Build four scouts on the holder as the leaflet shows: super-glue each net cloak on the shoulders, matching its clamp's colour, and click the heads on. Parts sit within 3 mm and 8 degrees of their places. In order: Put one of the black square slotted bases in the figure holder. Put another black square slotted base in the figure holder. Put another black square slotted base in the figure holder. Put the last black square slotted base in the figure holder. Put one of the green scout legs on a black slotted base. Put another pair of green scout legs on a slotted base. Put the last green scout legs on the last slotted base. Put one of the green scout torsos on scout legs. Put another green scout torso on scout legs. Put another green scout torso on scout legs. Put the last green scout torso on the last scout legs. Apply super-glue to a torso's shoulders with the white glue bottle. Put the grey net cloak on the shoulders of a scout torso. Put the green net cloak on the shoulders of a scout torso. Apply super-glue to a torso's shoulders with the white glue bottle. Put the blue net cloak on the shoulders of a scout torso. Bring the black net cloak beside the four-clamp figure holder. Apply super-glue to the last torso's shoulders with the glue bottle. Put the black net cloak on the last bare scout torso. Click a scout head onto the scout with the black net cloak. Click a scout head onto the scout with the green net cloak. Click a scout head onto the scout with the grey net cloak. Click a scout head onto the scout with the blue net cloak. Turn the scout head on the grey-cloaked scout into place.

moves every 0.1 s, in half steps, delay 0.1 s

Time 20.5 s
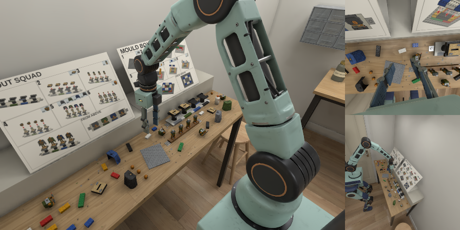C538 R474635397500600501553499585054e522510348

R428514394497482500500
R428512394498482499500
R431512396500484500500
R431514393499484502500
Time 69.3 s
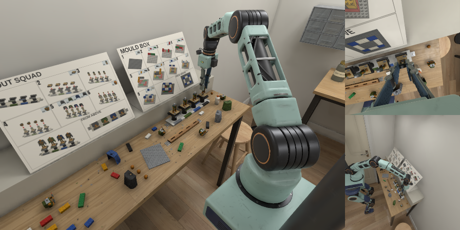C538 R544630480500600501569500572022e554534396

R500512500
R500512500
R500514500
hold
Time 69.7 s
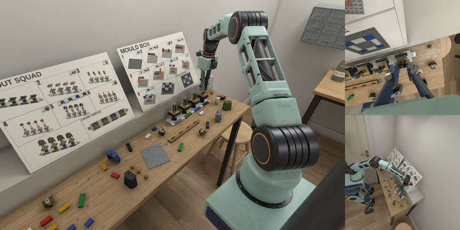C538 R544633479500600501569500572022e553535396

hold
R500502500500500500510
hold
hold
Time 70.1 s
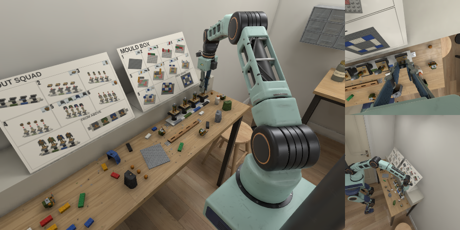C538 R544633479500600501569500572024e553535396

hold
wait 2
R500492500
R500482500
R500468500
